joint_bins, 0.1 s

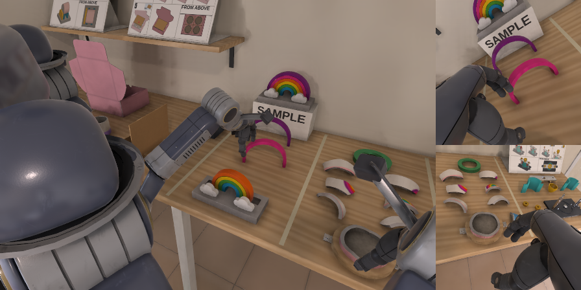R joints 83 53 -55 111 67 -89 24, 442 -340 212, 6 37 -93, 99 -17 0, 58, tips 15 10 124, 23 83 125, 6 83 125, -10 40 66, -22 39 59. L joints -61 41 46 97 -57 -82 33, 540 97 144, 18 1 -98, -81 -57 -15, 58, tips 15 -10 124, 24 -83 125, 6 -83 125, -10 -40 66, -21 -39 60. Torso joints 567. Base. Camera 101 -403 576, 46 70 -55, 83 -56 -1

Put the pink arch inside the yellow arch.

128 128 128 128 128 128 128 154 128 128 128 128 128 128 128 128 128 128 128 128 128 128 128 141 134 133 123 141 136 126 155 128 128 128 128 128 128 128 128 128 128 128 128 128 128 128 128 128 128 128
